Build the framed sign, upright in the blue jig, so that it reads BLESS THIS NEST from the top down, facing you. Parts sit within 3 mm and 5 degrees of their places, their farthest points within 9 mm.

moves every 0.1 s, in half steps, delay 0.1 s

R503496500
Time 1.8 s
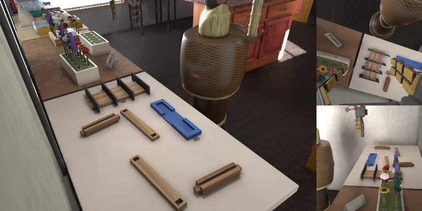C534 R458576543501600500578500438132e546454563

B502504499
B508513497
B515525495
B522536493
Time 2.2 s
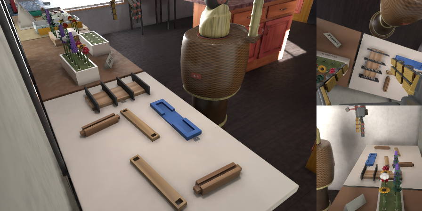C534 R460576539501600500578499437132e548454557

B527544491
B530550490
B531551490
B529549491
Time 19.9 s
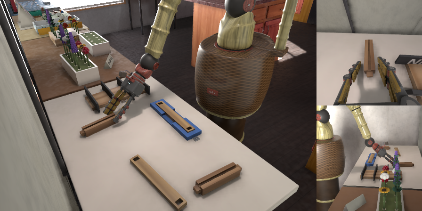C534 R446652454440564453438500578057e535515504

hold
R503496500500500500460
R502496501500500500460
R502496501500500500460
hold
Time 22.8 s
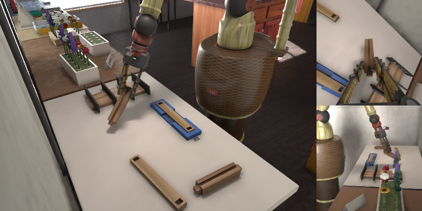C534 R465625460467594489409471529035e532467492

R543474515532478493500
R547470516533476491500
R544472514532478493500
R541476514532480493500
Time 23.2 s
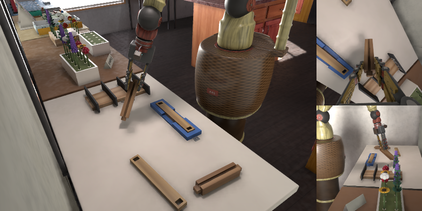C534 R473619464472596506404471507035e538462490

R541480514532480493500
R541480514531478495500
R541480514531478495500
R542480517531480495500
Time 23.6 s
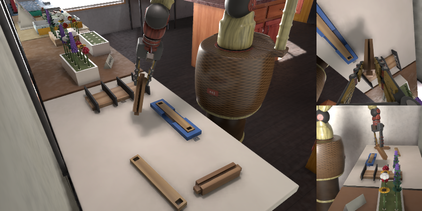C534 R482615467473593524404477485035e543461486

R543484518532480493500
R543486518532480493500
R543488515531480495500
R543490515531480495500
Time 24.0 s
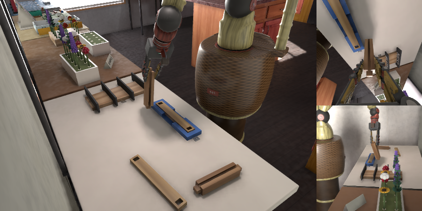C534 R491612470472587541407487466035e547461480

R538492515528482495500
R531494515523484494500
R525498513518488495500
R519504511515490496500
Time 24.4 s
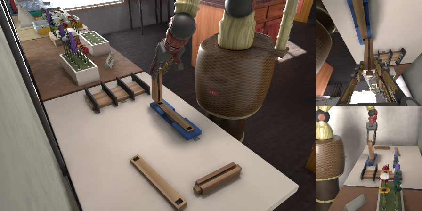C534 R498611473469579552412497453035e550463475

R513508509511492498500
R507510505506496499500
R502506504503498500500
R500502503
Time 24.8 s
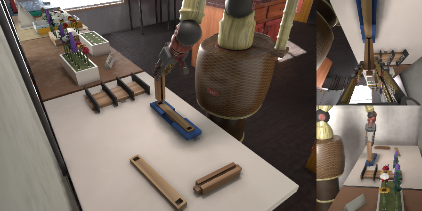C534 R500613473468576556414501449035e549465471

hold
hold
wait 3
R497498505
hold
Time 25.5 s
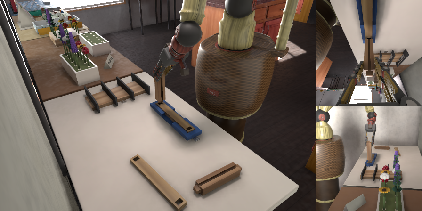C534 R500614473468576556414501449035e549466471

hold
hold
R502500504
R503504502
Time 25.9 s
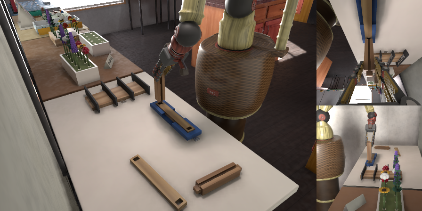C534 R500614474468576556414501449035e549466471

R502506501
R500506503
R500508503
R500510503
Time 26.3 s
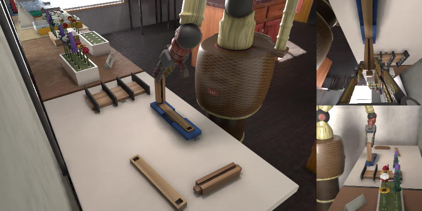C534 R500616474468576556414501449035e548467469

R500514503
R499520504
R498522506
R499520509
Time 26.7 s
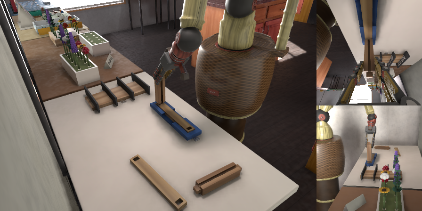C534 R500618473467576556414501449036e547469467

R500514507
R500510507
hold
hold
R499504504
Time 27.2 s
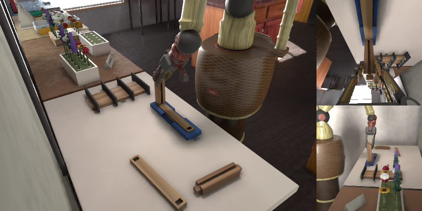C534 R500620474467576556414501449035e546470467

R499500504498500499515
hold
hold
hold
hold
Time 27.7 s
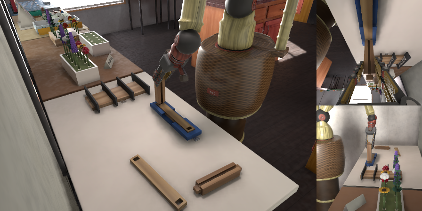C534 R500620474468576556414501449039e546470467

hold
hold
hold
R497480508493500495500
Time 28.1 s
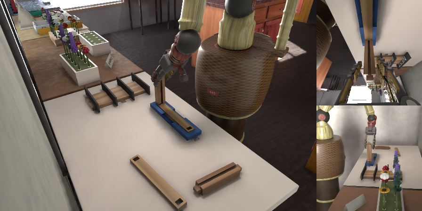C534 R500620474468576556414501449050e546470467

R492462514486500492500
R489444522480500491500
R490436528478500487460
R489442522479500488460
